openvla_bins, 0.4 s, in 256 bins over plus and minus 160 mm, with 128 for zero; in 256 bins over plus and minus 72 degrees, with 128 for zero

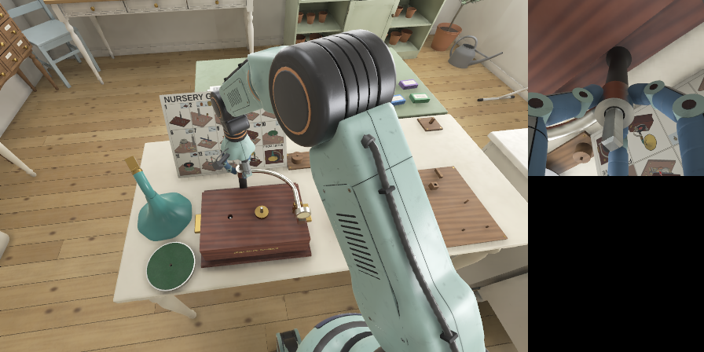R -70 -18 771, 3 61 79, -49 -68 55, 23, tips 0 -21 145, 18 10 146, -14 11 145. Base. Head -8 54. Camera 759, 0 -59 -81

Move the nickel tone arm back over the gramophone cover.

127 126 124 128 128 128 81 128 101 137 156 145 140 101 145 140 128 128 128 128 128
